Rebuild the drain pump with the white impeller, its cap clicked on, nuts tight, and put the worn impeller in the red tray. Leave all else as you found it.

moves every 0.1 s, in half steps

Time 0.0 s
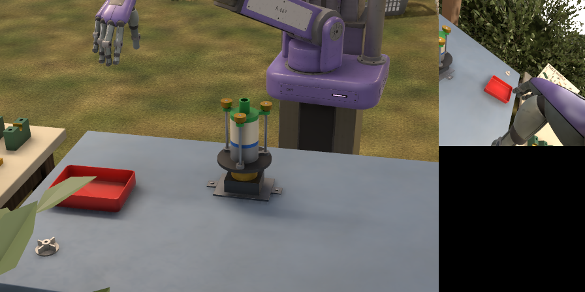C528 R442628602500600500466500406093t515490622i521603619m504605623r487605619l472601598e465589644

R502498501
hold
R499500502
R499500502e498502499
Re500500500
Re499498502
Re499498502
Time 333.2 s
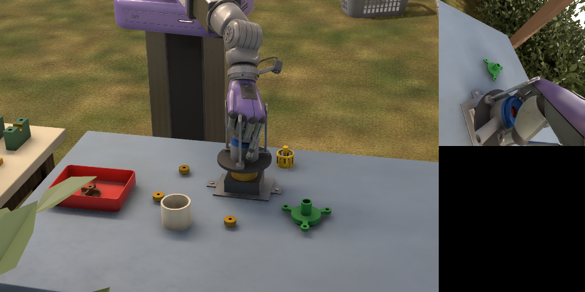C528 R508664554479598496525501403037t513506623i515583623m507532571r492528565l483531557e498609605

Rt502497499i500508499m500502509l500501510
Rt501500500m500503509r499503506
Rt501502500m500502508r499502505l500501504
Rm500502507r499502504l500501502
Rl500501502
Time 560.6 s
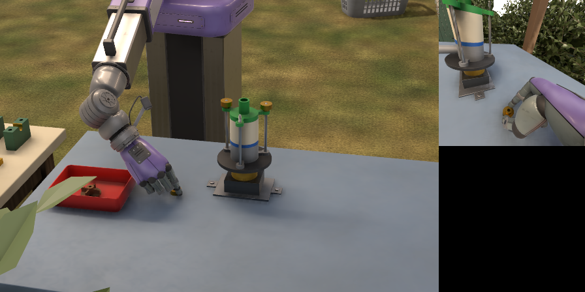C528 R469685550540588524552500414003t515530622i516564623m507532575r492528568l484530559e435635584

R500464500495496509500
R499466498488494520500m500501498r500500497
R498472491482492528500
R497478487477490533500
R498482483474488536500
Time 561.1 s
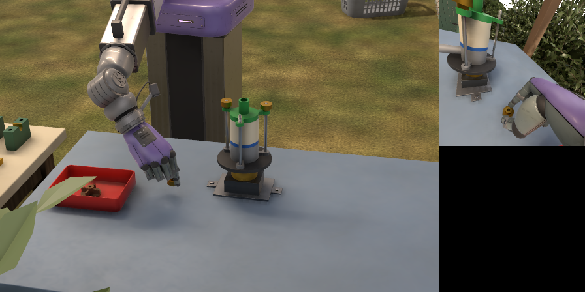C528 R469679548523596515556500417003t516530622i516564623m507533572r492528566l483531558e441625586

R497488481474488536500
R497490481474488536500
R495492480472488536500
R495492480470488535500r500501498
R495494482470490533500i501494499
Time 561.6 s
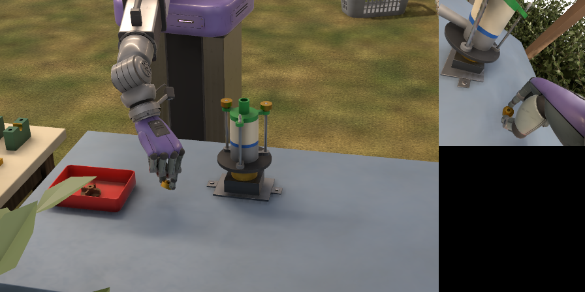C528 R467677542490599492565500424003t516530622i516564623m507533572r492528566l483531558e451620589

R495498482470490533500t501511496i501492498m500500499l501500500
R495500482468488533500t500508498i500495499r499500498
R495500482468488533500t501509497i501492498
R495500482466488532500t501510497i501489498m500500499
R493504481467490530500t501512496i502487497r500500498
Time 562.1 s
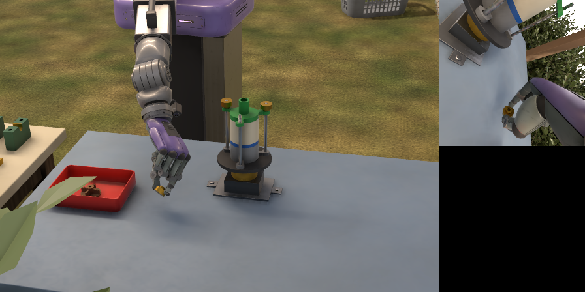C528 R465677535465586464572500431003t516531622i515565622m507533571r492529565l483531557e459624595

R493508481467490530500t501514496i502486497
R494514484467490528500t501509497i501491498m500500499l500500499
R497518489468490527500t501510497i501491498
R497526495479492517500t501510497i502489498
R498534499t500508497i501493498l501500501
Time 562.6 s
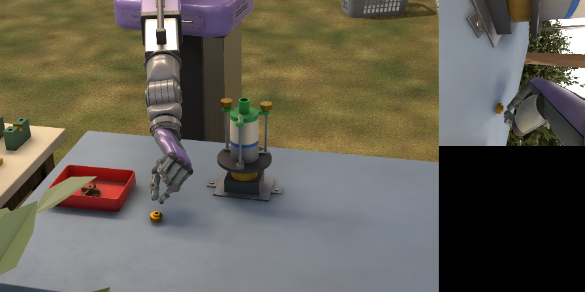C528 R463680531451564440578500437000t517540619i517555621m507533570r492529564l483531556e462636599

R498526501498500501500t498493503i499505501m500501508r499501506l500500508
Rt498495503i499503500m499504517r499503514l499501515
Rt499498503i500500501
R498498501t500503501i499506501l500502508
Rt500505500i499507501m500501503
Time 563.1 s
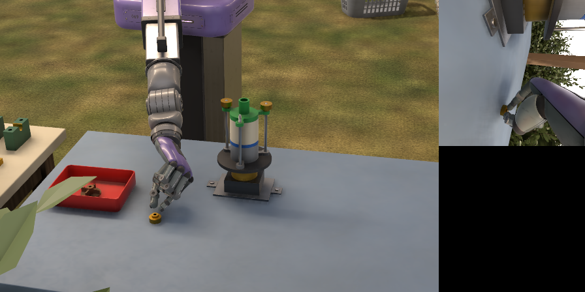C528 R463684530451563439578500437000t515538622i516557621m506536586r491532578l482532570e462639599

Rt500505500i500503501
R499498502t500504500i501496499
Rt500504500i501495499
hold
hold
Rt499495499i499502500
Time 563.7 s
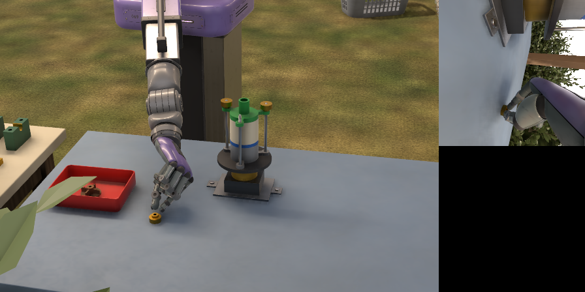C528 R463684531451563439578500437000t516541623i517558621m506537587r491532578l482532570e463639599

Rt499492499i499505501
Rt499489499i498508501
Rt500488500i499510502
Rt500488500i499511501
Rt500491500i500509500
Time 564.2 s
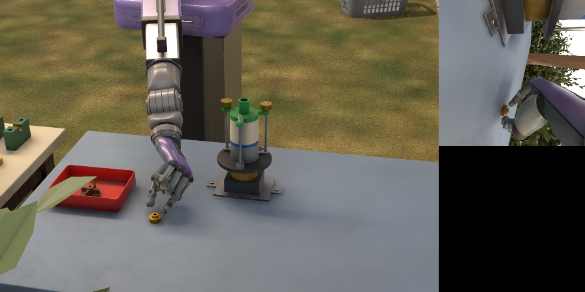C528 R463684531451563439578500437011t515527622i515569623m506537587r491532578l482532570e463639599

hold
Rt500497500
hold
hold
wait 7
R501500498500504500500
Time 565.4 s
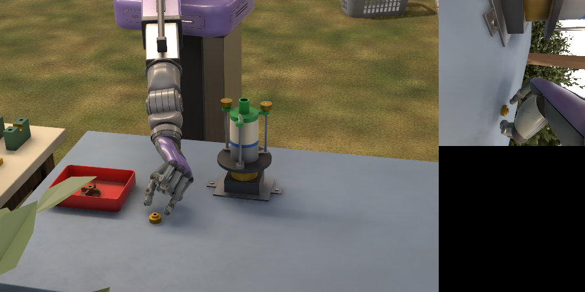C528 R463684531451563439578500437019t515521622i515574623m506537587r491532578l482532570e463639599

R502502492500508500500
R503504488500510500500
R504504486500512500500
R499504487
R492504490498504499500
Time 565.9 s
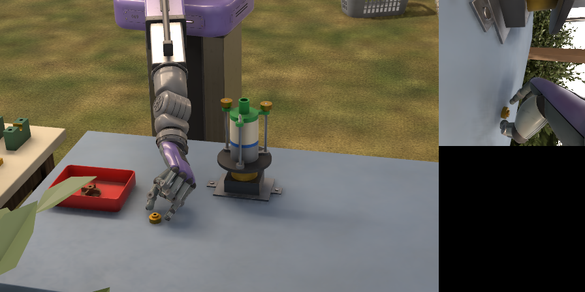C528 R464685528446563444573501431019t515521622i515574623m506537587r491532578l482532570e466640596

R488506491
R488506492
hold
R496498499
hold
